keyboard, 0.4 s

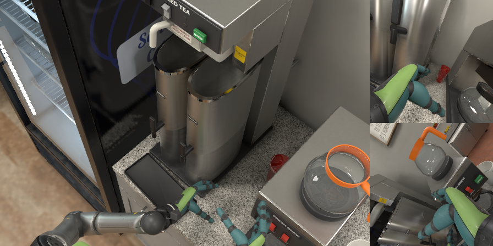R 159 1049 415, -22 0 98, 96 18 22, 96, tips 15 -12 123, 21 106 124, 4 106 125, -13 107 122, -28 104 102. L 112 1376 567, 88 47 -3, -13 18 -98, 96, tips 15 12 123, 21 -106 124, 4 -106 125, -13 -107 122, -28 -104 102. Camera 2442, 1 84 54, 100 -2 0

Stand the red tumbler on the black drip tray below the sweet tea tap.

L> d87 r6 w42 k5 e1 j7
